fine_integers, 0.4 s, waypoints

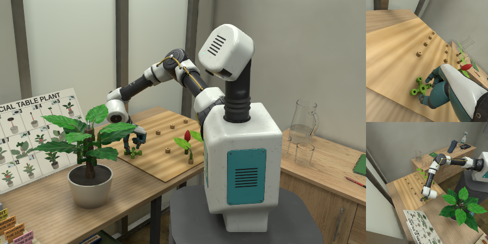R 309 -594 41, 0 0 -100, -71 -71 0, 22, tips 15 21 125, 15 72 126, 7 44 74, -10 40 66, -21 40 59. Base. Camera 240 906 823, -8 -91 -40, -100 6 6
30942,-59376,4086,-29003,12026,61,2178,1533,2111,12455,1536,7210,12558,665,4368,7364,-1032,4044,6588,-2130,3956,5919,0,0,0

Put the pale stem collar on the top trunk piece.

31003,-59401,2524,-29004,12038,-18,2141,1520,2119,12455,1549,7188,12560,664,4373,7379,-1039,4053,6539,-2098,3960,5929,1,-4,5
